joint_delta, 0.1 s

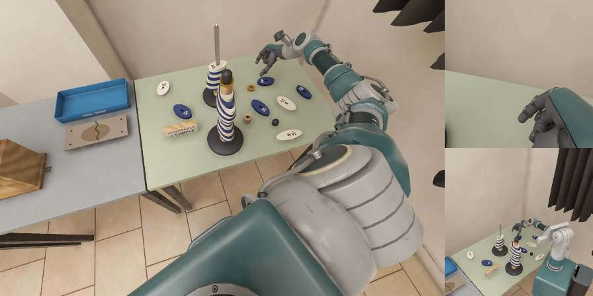R joints 25 63 -19 55 96 -46 -3, 571 -561 103, 21 44 -87, 90 -43 0, 42, tips 15 8 124, 15 86 125, 7 44 74, -10 40 66, -21 39 59. Torso joints 714. Base. Head -34 63. Camera 105 -42 655, 37 -25 -89, -57 -82 0

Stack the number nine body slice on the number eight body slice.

R462500503478471577575499t500500500i500500500m500500500r500500499l500500500 B500500500
